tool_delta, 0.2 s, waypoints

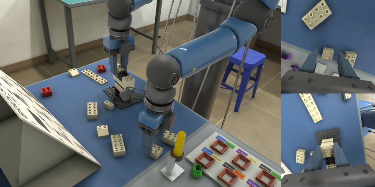R -48 440 733, 0 100 0, 83 0 56, 31. L 67 493 449, 0 100 0, 55 0 83, 52. Base. Camera 539, 4 59 80, 100 -7 0

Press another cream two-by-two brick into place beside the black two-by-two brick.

R499501504500500500469 L500500500 B500500500
